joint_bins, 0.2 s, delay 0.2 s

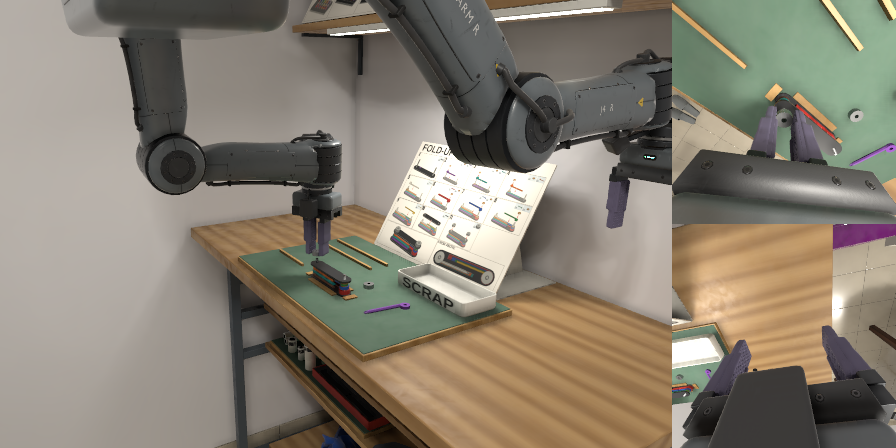R joints 39 -3 -5 61 2 -100 3, 636 -194 224, 0 0 -100, 0 -100 0, 94. L joints -2 5 -1 94 71 -96 142, 369 346 80, 0 0 -100, 52 -85 0, 21. Torso joints 651. Base. Camera -161 -628 452, 49 83 -28, 86 -51 0

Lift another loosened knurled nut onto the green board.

128 128 128 128 128 128 128 255 128 123 132 128 98 132 82 46 128 128 128 128
